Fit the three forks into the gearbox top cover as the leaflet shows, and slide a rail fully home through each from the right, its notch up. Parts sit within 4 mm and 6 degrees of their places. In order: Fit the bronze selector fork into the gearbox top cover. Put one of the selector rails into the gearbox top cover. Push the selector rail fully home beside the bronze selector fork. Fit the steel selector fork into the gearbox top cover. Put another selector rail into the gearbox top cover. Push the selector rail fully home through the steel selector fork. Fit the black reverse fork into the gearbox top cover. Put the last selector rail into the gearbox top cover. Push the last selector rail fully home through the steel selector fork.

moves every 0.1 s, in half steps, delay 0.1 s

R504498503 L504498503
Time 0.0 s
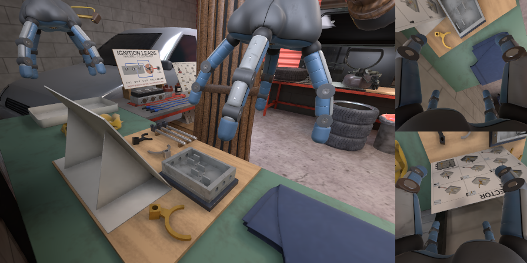C525 R405517384509599489486490402196t500390679i609500679m500609679r391500679e372438493 L522525323486599497549510587195t500610679i610500679m500390679r390500679e615472387

B501503498
R502498500 B502512494
L504500501 B505523488
B508534483
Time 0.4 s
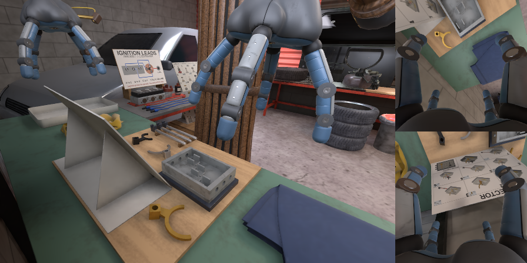C525 R406518384509599488484490402196t500390679i609500679m500609679r391500679e374438493 L522525322487599497550510586195t500610679i610500679m500390679r390500679e616472385

B510544478
B512552474
B514557471
L500498502 B514560469
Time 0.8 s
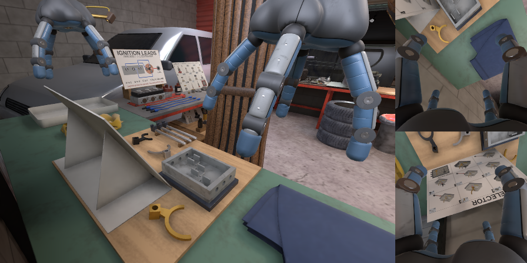C525 R418517382508599488477490403196t500390679i609500679m500609679r391500679e390438493 L529525312486599498556510583195t500610679i610500679m500390679r390500679e625472371

B515562468
B515561468
B514558470
B512553473
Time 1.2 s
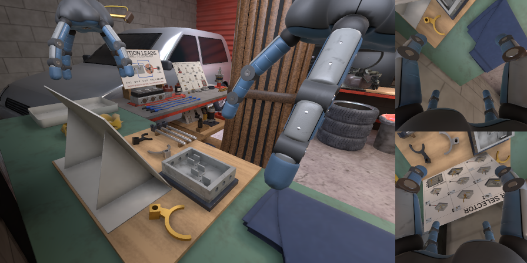C525 R430517379507599487468490406196t500390679i609500679m500609679r391500679e414438492 L534525298486599499564509577195t500610679i610500679m500390679r390500679e635472347

B511546476
R501498504 B508538481
B506528486
B503516491
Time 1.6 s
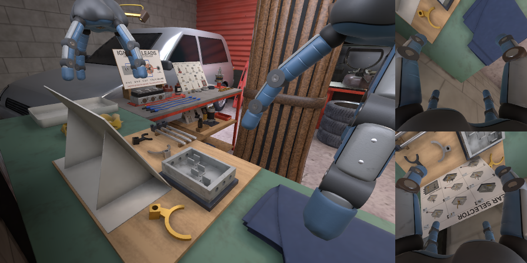C525 R441517375506599487462490408196t500390679i609500679m500609679r391500679e433438490 L538525288486599501569509572195t500610679i610500679m500390679r390500679e642472328

hold
hold
hold
hold
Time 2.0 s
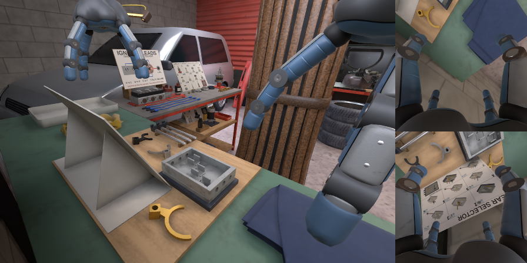C525 R441517376506599487461490409196t500390679i609500679m500609679r391500679e436438490 L537525287486599500569510571195t500610679i610500679m500390679r390500679e644472325

hold
hold
hold
hold
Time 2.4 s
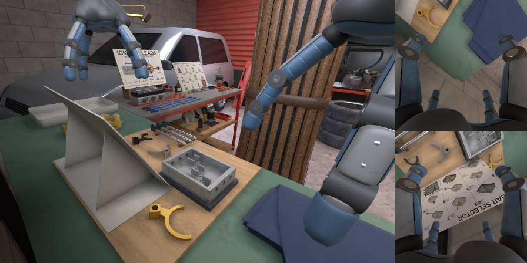C525 R441517376506599487461490409196t500390679i609500679m500609679r391500679e436438490 L538525287486599501569509571195t500610679i610500679m500390679r390500679e644472325

hold
R511498494500506500500t500501500i499500500m500499500r501500500 L509498516501510506500
R526498482502512500500t500507500i494500500m500494500r506500500 L521500528502524513500
R542498469504518501500t500512500i488500500m500488500r512500500 L534504545503538519500e548532550
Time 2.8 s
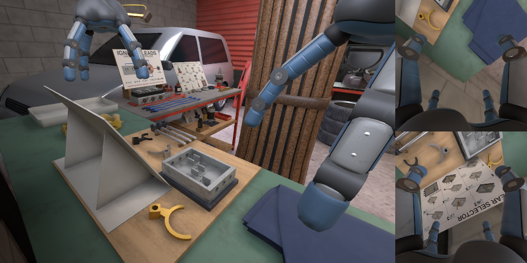C525 R442517374506599487458490410196t500391679i609500679m500609679r391500679e436438489 L538525289483599502573511567195t500610679i610500679m500390679r390500679e645473326

R554500459506524503500t500511500i489500500m500489500r511500500 L542504557503548525500
R557502454506526503500t500508500i489500500m500489500r511500500 L541504565501552529500
R555502455504526501500t500505500i489500500m500489500r511500500 L535502565498552530500e565516555
R553502457504528501500t500505500i489500500m500489500r511500500 L528502568498550530500e581486521
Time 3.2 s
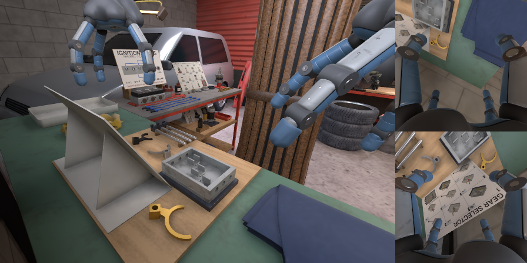C525 R453518366503599490442493419170t500405679i594500679m500594679r406500679e437444478 L546526303466593511589528537195t500610679i610500679m500390679r390500679e659480340

R554504453504532503500t500506500i489500500m500489500r511500500 L526504576496554534500e606454489
R561508446504536503500t500507500i489500500m500489500r511500500e515528417 L529506585493558539500e606454501
R564512443506538503500t500508500i489500500m500489500r511500500 L525508592490558545500e587476535
R562512442505540505500t500508500i489500500m500489500r511500500 L518506597487556548500
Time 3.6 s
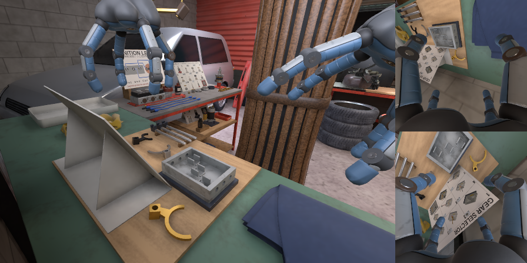C525 R465519354499600493423495437149t500412679i580500679m500580679r419500679e440450463 L550526320449583523585553496195t500610679i610500679m500390679r390500679e680475344

R559516444503544507500t500509500i489500500m500489500r511500500 L510506600483554550500
R555520443503546507500t500509500i489500500m500489500r511500500 L502506600480550551500e552474516
R551526444503548507500t500509500i488500500m500488500r512500500 L496508597481544549500e548454481
R547530446502550509500t500509500i488500500m500488500r512500500 L496508587481538545500e533460476
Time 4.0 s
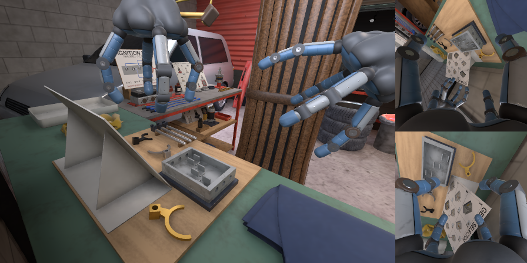C525 R478524341494600499406494467124t500424679i567500679m500567679r433500679e448458444 L550527343432564536550576458195t500610679i610500679m500390679r390500679e694471353

R543534447500550508500t500510500i488500500m500488500r512500500 L496506566485526536500e516474479
R540538450500550510500t500511500i487500500m500487500r513500500 L498504544489516524500e506490491
R535544456500552510500t500512500i487500500m500487500r513500500 L499502526494510511500
R528548460498552512500t500512500i487500500m500487500r513500500e553518443 L500500510499504504500
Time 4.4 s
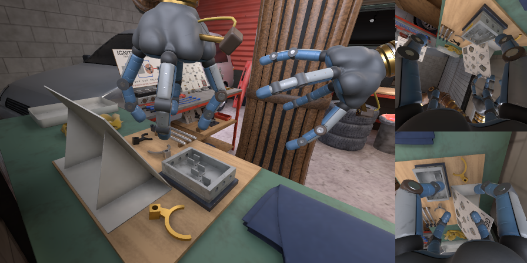C525 R487532329488599505401487506097t500436679i553500679m500553679r447500679e460464427 L549528355425552542522579443195t500610679i610500679m500390679r390500679e699465350

R521552465496546511500t500513500i487500500m500487500r513500500e548514452
R516554470496540509500t500513499i487500499m500487499r513500499e544512459
R510554478497530507500t500513499i487500499m500487499r513500499e539510467
R506554481497520506500t500513500i494500500m500494500r506500500e531508475
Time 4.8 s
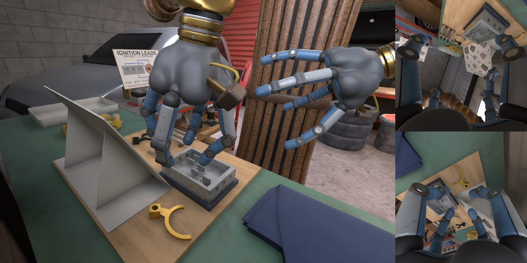C525 R492544322483598510410480539065t500453679i537500679m500537679r463500679e471467415 L549528356425551543521579443195t500610679i610500679m500390679r390500679e699465351

R503554486495510503500t500512500i495500500m500495500r505500500e524508480
R500552492t500512500i497500500m500497500r503500500e519506485
R499550494498500502500t500504498i490500497m500490497r510500497e518504489
R496548497t500501500i498500500m500499500r502500500e518504489
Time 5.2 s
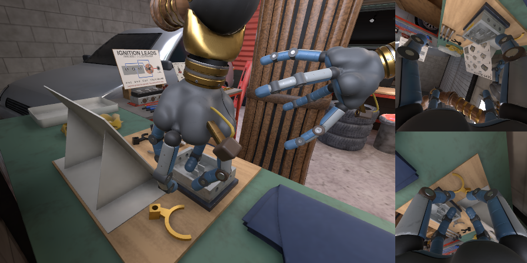C525 R493556319481598511414479546043t500468679i531500679m500531679r469500679e477469411 L549528356425551543521579443195t500610679i610500679m500390679r390500679e699465350

R496548499t500502500i498500499m500498499r502500499e516504491
R496546499t500510497i490500495m500490495r509500495e514504492
R498544502t500502501i502500501m500502501r498500501e513504494
R495540505t500499501r496500502
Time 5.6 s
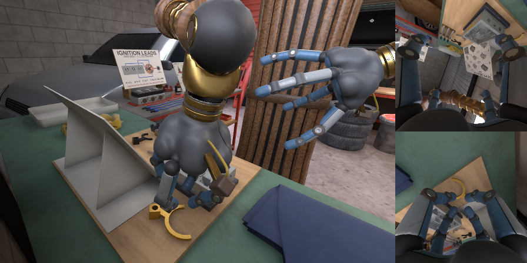C525 R492567318481598511414478546030t500473677i523500676m500523676r477500676e481470408 L549528356425551543521579443195t500610679i610500679m500390679r390500679e699465350

R495538505
R497536506
R497526506
R495516503498500500500i501500500
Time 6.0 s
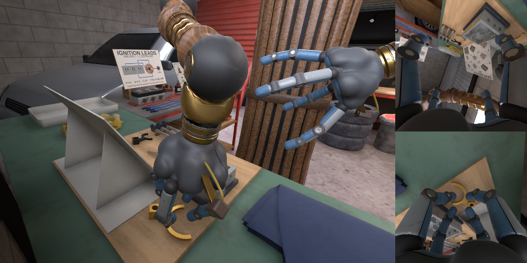C525 R491576318481598511414478546040t500470679i529500679m500529679r471500679e484471407 L549528356425551543521579443195t500610679i610500679m500390679r390500679e699465350

R498506502
hold
hold
hold
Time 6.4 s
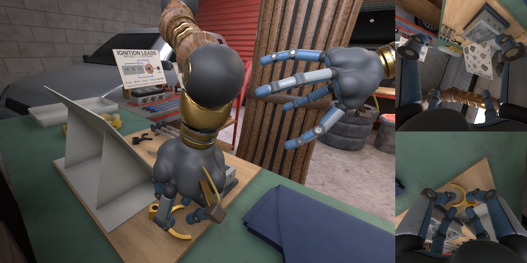C525 R491578318481598510414479546040t500470679i530500679m500529679r471500679e485472407 L549528356425551543521579443195t500610679i610500679m500390679r390500679e699465350

hold
R499496504 L501498506
R501496506
hold
hold
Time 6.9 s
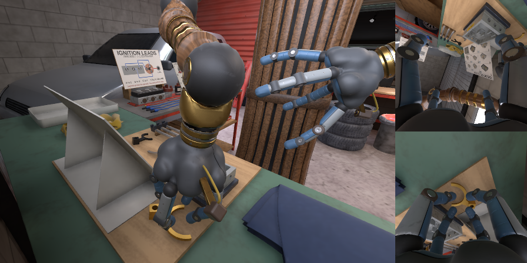C525 R491577319481598510414479546040t500470679i530500679m500529679r471500679e485472408 L549528356425551543521579443195t500610679i610500679m500390679r390500679e700465351

hold
Li502500499r498500499
Li510500496r490500496
Li517500492r483500492
Li524500487r476500487
Li523500486r477500486
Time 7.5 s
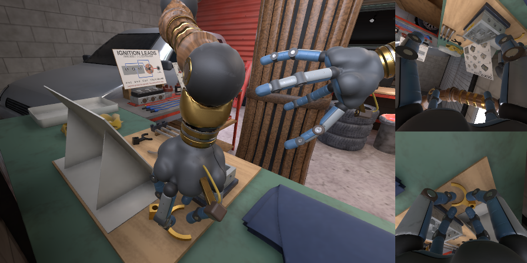C525 R491577319481598510414479546040t500470679i530500679m500529679r471500679e485472408 L549528356425551543521579443195t500610679i618500675m500390679r382500675e700465350

Li519500487r481500487
Li512500491r488500491
hold
hold
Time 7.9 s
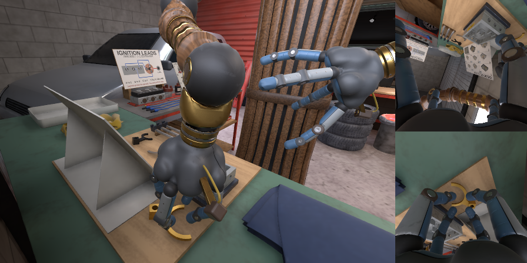C525 R491577319481598510414479546040t500470679i530500679m500529679r471500679e485472408 L549528356425551543521579443195t500610679i643500660m500390679r357500660e700465350

R488506512 L515496485t500495500m500505500
R478514522 L533492467t500490500m500511500
R470522531e488504520 L540490463t500488500m500512500
R467528535 L535492466t500490500m500511500
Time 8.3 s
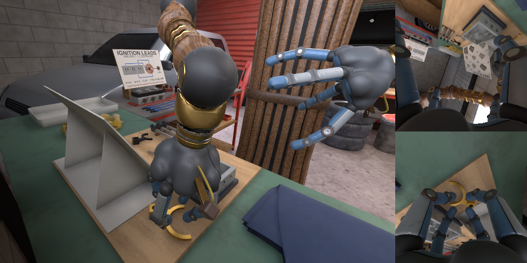C525 R488579321481598510414479546040t500470679i530500679m500529679r471500679e484473410 L553527352425551543521579443189t500604679i646500658m500396679r354500658e702463351

R471530525 L520496479t500493500m500511500
R483530515 L505498495t500495500m500511500
R493524507 Lt500495500m500511500
R500514502 Lt500494500m500511500
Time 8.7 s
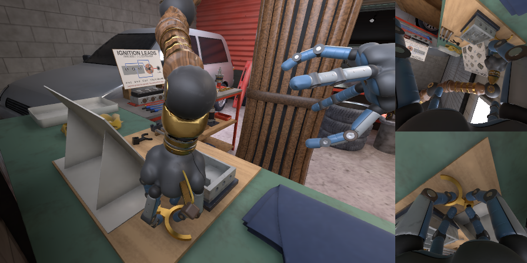C525 R483586326481598510414479546040t500470679i530500679m500529679r471500679e483474413 L558526347425551543521579443163t500593679i646500658m500410679r354500658e705461351

R511506496 Lt500493500m500511500
R524500490 Lt500492500m500511500
R535500486 Lt500492500m500512500
R537500485 Lt500492500m500512500
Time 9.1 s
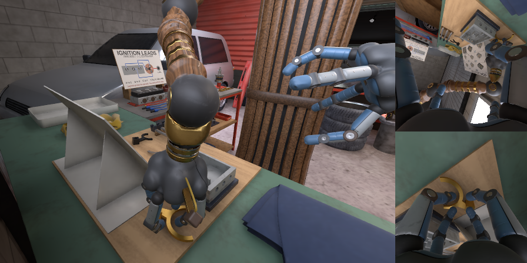C525 R485588324481598510414479546042t500470679i530500679m500531679r471500679e486474411 L558526347425551543521579443142t500585679i646500658m500423679r354500658e704461351

R538500483m500498499 Lt500492500m500512500
R534500484e518488469 Lt500492500m500512500
R522498490502500502500m500497499 Lt500492500m500512500
R509498498503500507500 Lt500490500m500512500
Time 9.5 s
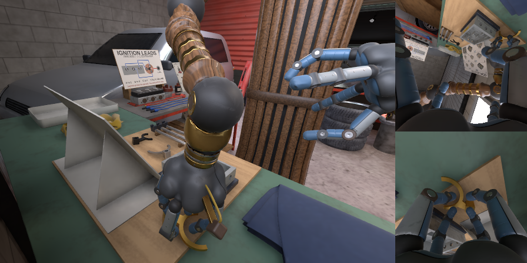C525 R493588320481598510414478546042t500470679i530500679m500532679r471500679e490473405 L558526347425551543521579443117t500574679i646500658m500438679r354500658e704461351

R504494503506500513500m500497499 Lt500489500m500513500
R502488502510498514500 Lt500488500m500513500
R491478502510486500500 Lt500488500m500513500
R481470503510472481500 Lt500487500m500513500
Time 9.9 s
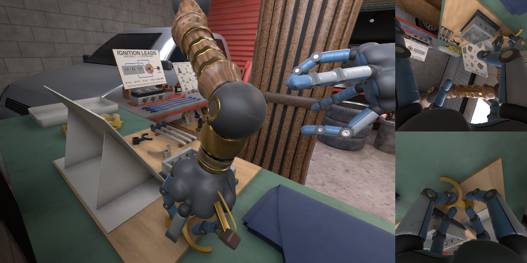C525 R494587320473595515416469544040t500470679i530500679m500529678r471500679e495471400 L558526347425551543521579443089t500561679i646500658m500452679r354500658e704461351

R472474507511460463500m500501501 Lt500487500m500513500
R468480508510454455500e453474501 Lt500487500m500506500
R466482506507452452500e456472496 Lt500487499m500506499
R467482504503452454500e469476492 Lt500487499
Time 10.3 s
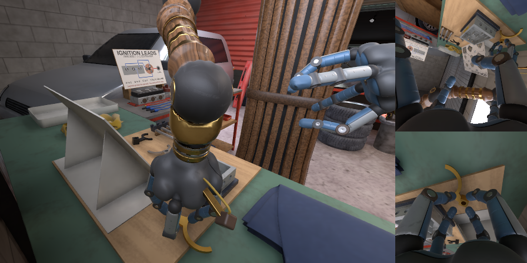C525 R490582320490598517402487516040t500470679i530500679m500529679r471500679e485468402 L558526347425551543521579443059t500545679i646500658m500467679r354500658e704461351

R472484507500456457500 Lt500498499m500505498
R477484506499464463500 Lt500493497i498500502m500516494r502500502
R485490505499476475500 Lt500497500i500500499m500501500r500500499
R493494503498490489500 Lt500498501
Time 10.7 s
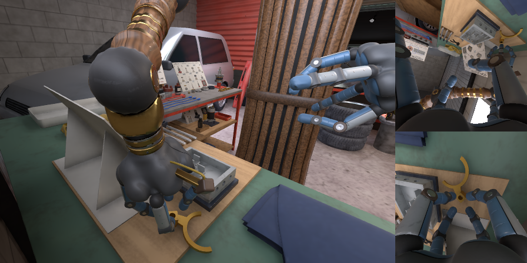C525 R485579321515597519403519482040t500470679i530500679m500530679r471500679e480464401 L558526347425551543521579443043t500536678i646500658m500473677r354500658e705461351

Lt500499502i501500499r499500499
R499498504500500500500 Lt500499500m500500501
Lt500491496i501500499m500513494r499500499
Lt500499500i503500497m500501500r497500497
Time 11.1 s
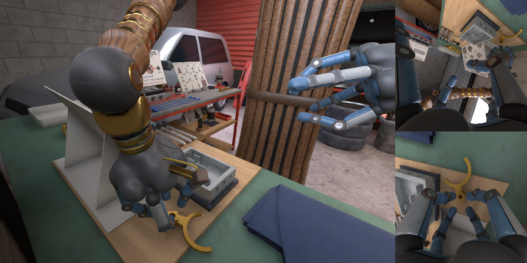C525 R484579321519596519405523477040t500470679i530500679m500530679r471500679e480463400 L558526347425551543521579443041t500532679i643500660m500471678r357500660e705461351

R499498504 Lt500500501i504500496m500496501r496500496
Li505500496r495500496
Lm500495502
R501504506502500500500
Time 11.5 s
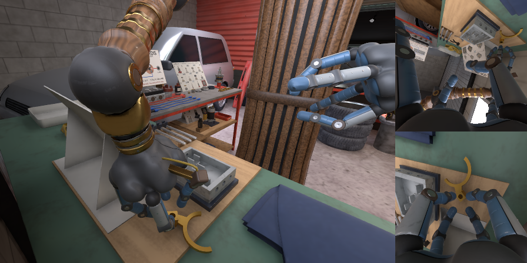C525 R484579321519596519405523478040t500470679i530500679m500530679r471500679e480463400 L558526347425551543521579443038t500530678i643500660m500473678r357500660e705461351

R505516507504502503500 Lr499500499
R509526508503502505500
R510536512503502505500
R508536514
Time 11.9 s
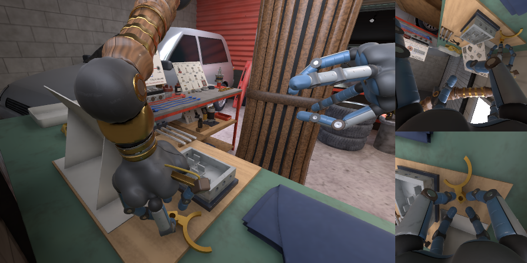C525 R485582322518596521405522479040t500470679i530500679m500530679r471500679e484463397 L558526347425551543521579443040t500530679i646500657m500471679r354500658e705461351

R506526511
R502514509 L499498504
R499506506
hold
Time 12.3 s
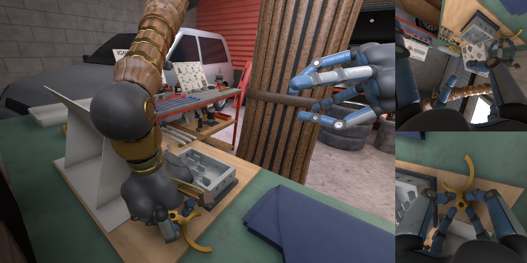C525 R486589323517596522404521480040t500470679i530500679m500530679r471500679e489463394 L558526347425551543521579443040t500530679i646500657m500471679r354500658e705461351

hold
Rt500502500i498500500m500497500r502500500
Rt500505500i495500500m500494500r505500500
hold
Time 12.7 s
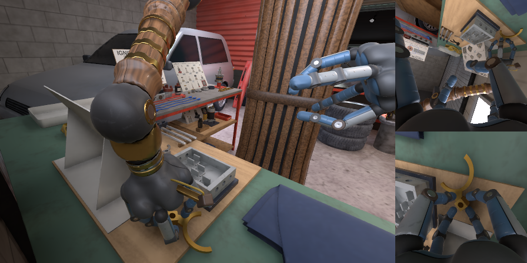C525 R486589323517596522404521480038t500471679i529500679m500528679r471500679e489463394 L558526347425551543521579443040t500530679i646500657m500471679r354500658e705461351

Rt500505500i495500500m500494500r505500500
Rt500505500i495500500m500494500r505500500
R501496504t500505500i495500500m500499499r505500500
Rt500500499i494500500r505500500
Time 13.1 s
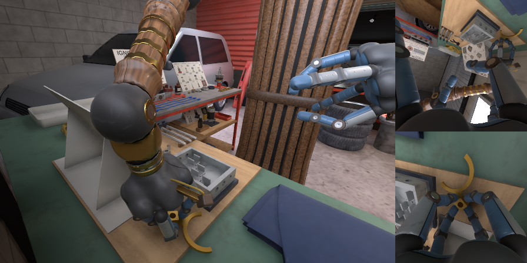C525 R486589323517596522404521480027t500477679i523500679m500523680r477500679e489463394 L558526347425551543521579443040t500530679i646500657m500471679r354500658e705461351

Rt500499500i494500500r505500500
Ri499500499r503500499
Rt500510496i487500493m500486494r513500493
Rt500520490i474500483m500473485r526500483
Rt500521488i470500480m500471482r529500481
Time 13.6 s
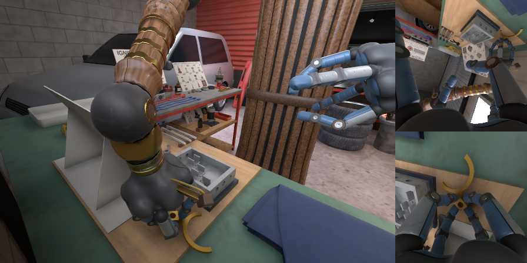C525 R486589323517596522404521480026t500478679i520500679m500523679r481500679e489463394 L558526347425551543521579443040t500530679i646500657m500471679r354500658e705461351

Rt500518490i473500483m500475485r525500484
R499488504t500517490
R501476504
R504458509m500475485
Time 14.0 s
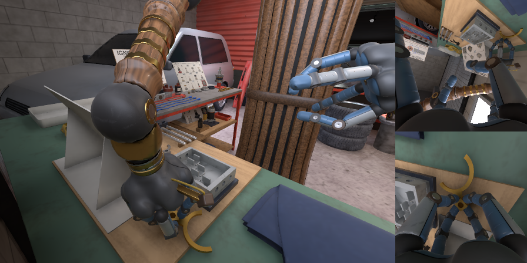C525 R486589323516596522404521480023t500480678i519500679m500521678r482500678e489464395 L558526347425551543521579443040t500530679i646500657m500471679r354500658e705461351

R509444516498502498500e448508549
R515438527498504498500t500520488i471500480m500472482r528500481e448512561
R522436537496506497500t500522486i467500477m500468479r531500478e457520569
R529434542497506495500t500524484i464500474m500465476r534500475e464520573
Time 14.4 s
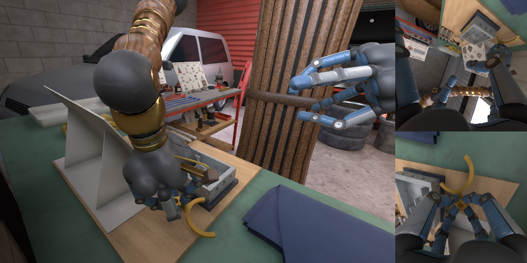C525 R488578326517596521404521481022t500480678i519500679m500521678r482500678e477467407 L558526347425551543521579443040t500530679i646500657m500471679r354500658e705461351

R535432551497508493500t500524485r534500476e475526581
R538430558495510493500e491538590
R535432564493512493500 L497500506
R531436565494514491500 L492500513
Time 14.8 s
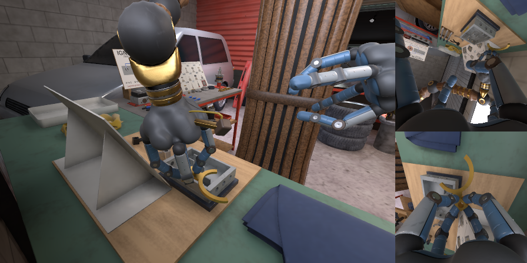C525 R496563336520597515404522486022t500480678i519500679m500521678r482500678e471474428 L558526347425551543521579443040t500530679i646500657m500471679r354500658e705461351

R528442566494514491500 L485500517500498500500
R523452563494514491500e515526584 L477502524500496500500
R517460560492514488500e495508579 L469506533498496498500
R514464557492514488500e478492575 L465506536498496498500
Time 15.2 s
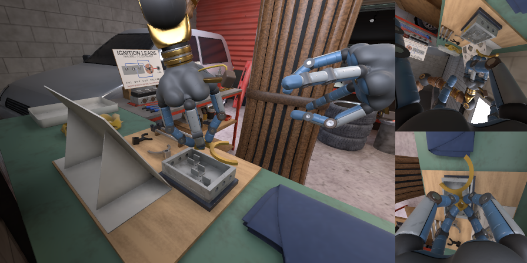C525 R502550349527596505404527494022t500480678i519500679m500521678r482500678e475482450 L554526350425550542522580444040t500530679i646500657m500471679r354500658e703463352

R511468559492516488500e467482577 L462506540500494500500
R509474563492518486500e463474587 L459508545500494500500
R506476566491520484500e462468595 L454508548498494500500e472514487
R506478568489520484500e463460599 L452506550498494500500e468510474
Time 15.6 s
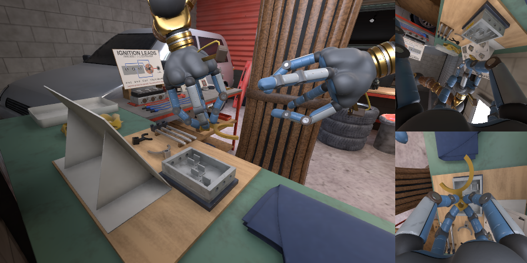C525 R505542361534594493406534504022t500480678i519501679m500521678r482500678e469479470 L546528358424551539525579444040t500530679i646500657m500471679r354500658e699467352

R501484571487522481500e465450609 L452508552500494500500
R495490579486524477500e471438623 L449508556500494500500
R492496586487526473500e478428628 L447508557500492500500e457538521
R487504591486530469500e486418630 L442510562498492500500e452538515
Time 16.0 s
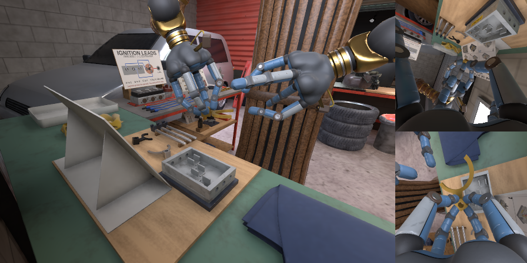C525 R506539374542589480412545514022t500480678i519501679m500521678r482500678e462469496 L536530368422551536527579445040t500530679i646500657m500471679r354500658e691472352

R480512594482532466500e493412627 L437512565498492500500e444540518
R474520593482532464500e508420611 L437510565500490500500e443542524
R471524578486528469500e534458588 L449510558500492500500e451538532
R474524562487522473500r533500477e541482563 L457508545500494500500e460532531
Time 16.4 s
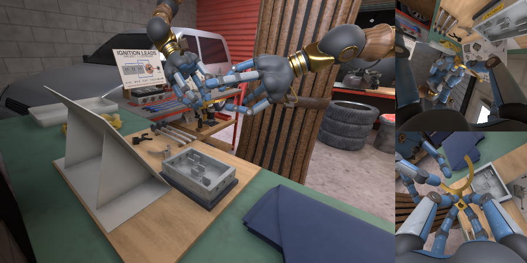C525 R503540395555571456432568527022t500480678i519501679m500521678r482500678e462451523 L520533384420551531530579447040t500530679i646500657m500471679r354500658e679481355

R479522555488520475500e517476540 L462506540500494500500e461524521
R481522547492518478500e496470522 L469506535e465518514
R484520540493514482500e492478511 L474506530500496500500e470514509
R489510524496508489500e495488505 L484502519e481510505
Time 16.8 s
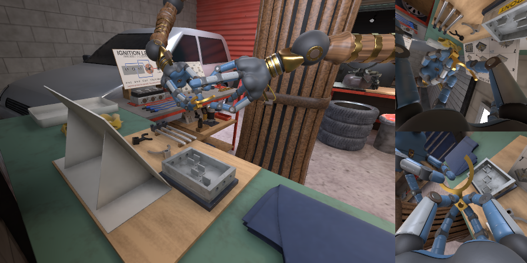C525 R498545407558556441451582530022t500480678i519501679m500521678r482500678e467445533 L511535393419551528532579448040t500530679i646500657m500471679r354500658e671486360

Re498496502 Le493504503
hold
R504498501
hold
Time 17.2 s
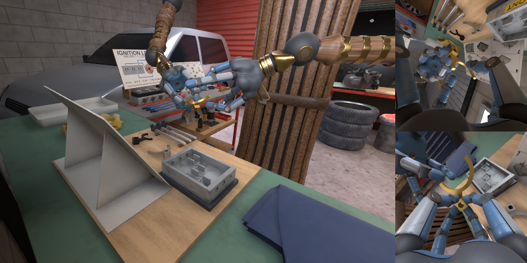C525 R496546410559552438456585530022t500480678i519501679m500521678r482500678e466444534 L508535395418551527533579449040t500530679i646500657m500471679r354500658e668487360

hold
hold
hold
R504498501
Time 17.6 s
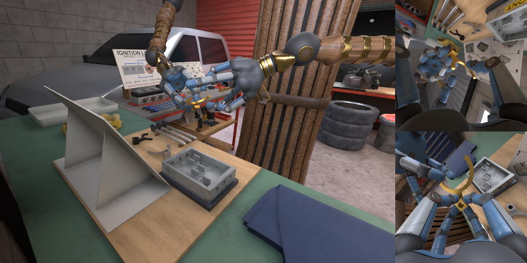C525 R496546410559552438456585530022t500480678i519501679m500521678r482500678e466444534 L508535395418551527533579449040t500530679i646500657m500471679r354500658e668487360

R507498497 L506498499
Ri464499474m501464475
L504500499
hold
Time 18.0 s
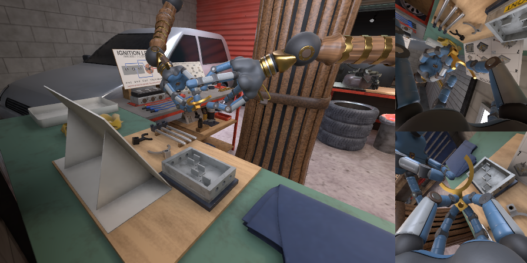C525 R497546410559552439456585530022t500480678i519500679m500521678r482500678e466444534 L509535395418551527533579449040t500530679i646500657m500471679r354500658e669487360

R502498502498500500500
L500500502t500496500m500504500
L489506506501498496500t500495500m500505500e480506500
L478514510501496494500m500505500e464512499
